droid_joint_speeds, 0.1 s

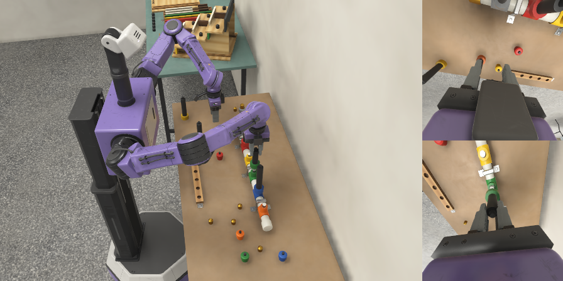R joints 117 17 62 79 92 93 -69, 551 -57 1012, 0 0 -100, 100 8 0, 23. L joints 138 59 45 132 -48 -88 97, 379 212 981, 0 0 -100, 17 -99 0, 48. Torso joints 746. Base. Camera 435 -1176 2146, -4 72 -69, 100 2 -4

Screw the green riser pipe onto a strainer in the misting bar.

[-0.01, 0.03, -0.01, 0.03, -0.01, -0.03, 0.02, 1.00, 0.00, -0.02, 0.01, 0.00, 0.01, 0.00, 0.01, 0.49, 0.000, 0.000, 0.000, 0.00]
